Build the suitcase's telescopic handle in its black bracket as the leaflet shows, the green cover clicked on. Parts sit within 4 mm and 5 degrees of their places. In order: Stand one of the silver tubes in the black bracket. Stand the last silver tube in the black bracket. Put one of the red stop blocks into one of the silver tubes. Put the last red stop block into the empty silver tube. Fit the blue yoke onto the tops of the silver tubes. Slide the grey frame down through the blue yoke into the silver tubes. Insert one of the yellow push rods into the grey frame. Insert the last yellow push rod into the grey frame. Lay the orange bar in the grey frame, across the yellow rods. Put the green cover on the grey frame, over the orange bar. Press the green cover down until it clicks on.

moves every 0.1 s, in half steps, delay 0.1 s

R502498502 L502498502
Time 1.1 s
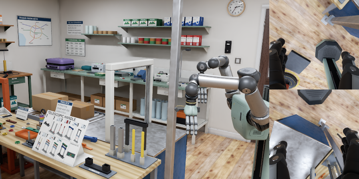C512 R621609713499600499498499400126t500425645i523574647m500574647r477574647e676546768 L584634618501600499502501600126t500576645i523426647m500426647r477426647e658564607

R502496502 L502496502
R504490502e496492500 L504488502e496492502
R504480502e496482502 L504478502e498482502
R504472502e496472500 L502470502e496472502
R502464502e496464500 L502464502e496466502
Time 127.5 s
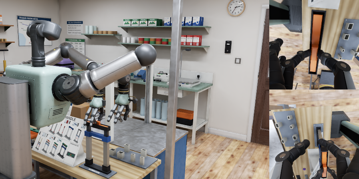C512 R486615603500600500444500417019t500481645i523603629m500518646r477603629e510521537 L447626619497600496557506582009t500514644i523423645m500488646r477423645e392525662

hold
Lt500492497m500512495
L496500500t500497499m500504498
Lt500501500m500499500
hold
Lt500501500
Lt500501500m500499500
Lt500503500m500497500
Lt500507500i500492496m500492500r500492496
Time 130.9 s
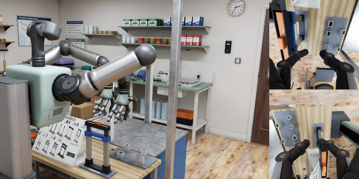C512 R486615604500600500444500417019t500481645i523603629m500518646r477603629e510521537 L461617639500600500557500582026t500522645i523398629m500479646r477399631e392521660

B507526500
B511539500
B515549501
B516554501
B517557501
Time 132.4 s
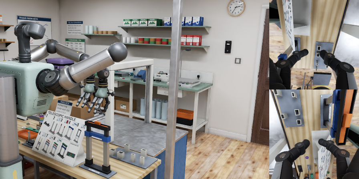C512 R454615644500600500444500417019t500481645i523603629m500518646r477603629e477521579 L429617680500600500557500582026t500522645i523398629m500479646r477399631e359521700

hold
hold
hold
hold
hold
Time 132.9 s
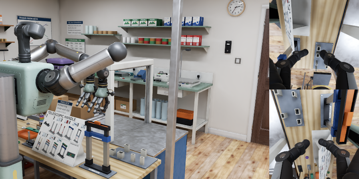C512 R453615645500600500444500417019t500481645i523603629m500518646r477603629e477521579 L428617681500600500557500582026t500522645i523398629m500479646r477399631e358521701

Lt500501500r500498498
Lt500508503i500504503m500493502r500502501
Lt500525506i500513510m500476505r500511508
Lt500538503i500522514m500458502r500519512
Lt500543498i500524514m500457498r500517510
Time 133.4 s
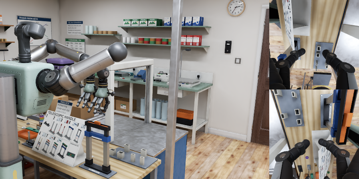C512 R453615645500600500444500417019t500481645i523603629m500518646r477603629e477521579 L428617681500600500557500582052t500534649i523405635m500465650r477408638e359521701

Lt500532496m500469495r500514506
Lt500522495m500483496
Lm500493498
Lr500500499
hold
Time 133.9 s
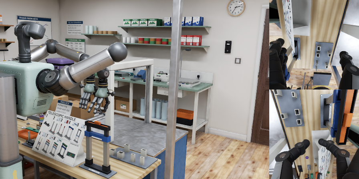C512 R453615645500600500444500417019t500481645i523603629m500518646r477603629e477521579 L428617681500600500557500582126t500573646i523425646m500427647r477426647e359521701

L494500503t500500499i500503500m500502500r500502500
L484502519t500495500i500506500m500505500r500505500
L471508540t500492500i500509500m500508500r500508500
L451514556t500490500i500510500m500510500r500510500
L434520567t500490500i500510500m500510500r500510500
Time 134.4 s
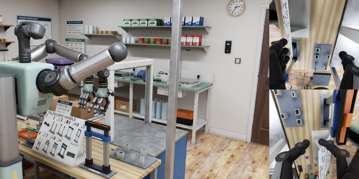C512 R453615645500600500444500417019t500481645i523603629m500518646r477603629e477521579 L424618687500600500557500582118t500569645i523433647m500433647r477433647e356522704

L426522570t500492500i500510500m500511500r500511500
L420524567t500494500i500511500m500511500r500511500
L418524563t500494500i500511500m500511500r500511500e428504542
L419522559t500494500i500512500m500511500r500511500
L415520559t500493500i500512500m500511500r500511500
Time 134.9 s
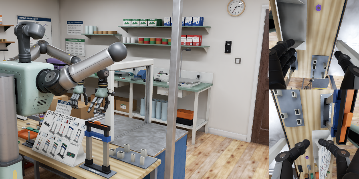C512 R453615645500600500444500417019t500481645i523603629m500518646r477603629e477521579 L404625705500600500557500582091t500558646i523449647m500449647r477449647e337523717

L413520559t500492499i500512500m500511500r500511500
L411520559t500491499i500512500m500511500r500511500
L411518559t500490500i500512500m500512500r500511500e420508519
L411518557t500490500i500505500m500506500r500506500e420508515
L411516555500498500500t500490500i500505500m500505500r500505500
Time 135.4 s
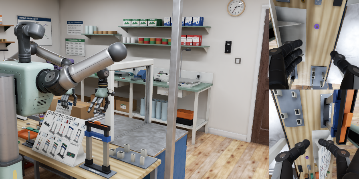C512 R453615645500600500444500417019t500481645i523603629m500518646r477603629e477521579 L380631722500600500557500582064t500547645i523466647m500466647r477465647e315526725

L413516553t500490500i500503500m500504500r500505500e416532515
L409518554t500490500e413538511
L409518552t500496499i500503499m500504499r500504499e417528503
L409516552t500481495i500511497m500512497r500511497e424520496
L411516551502500500500t500498500i500501500m500501500r500500499e428520492
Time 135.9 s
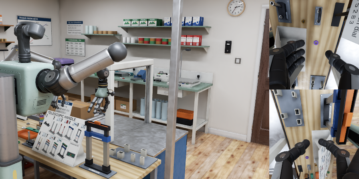C512 R453615645500600500444500417019t500481645i523603629m500518646r477603629e477521579 L356636736500600499556501583047t500536645i523471646m500471647r477471647e291533728

L409518550t500499500r500499500
L409518552t500503501m500494501r500495501e427538488
L411518553t500501501e435542486
L411522551e443536485
L412522549i500499500e453524484
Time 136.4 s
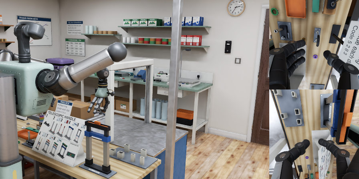C512 R453615645500600500444500417019t500481645i523603629m500518646r477603629e477521579 L331641751500600499556500583043t500531645i523471647m500471647r477471646e270542724

L414524549e455532484
L413526551
L411530551502498500500
L416532549e473530488
L418540549e481534492
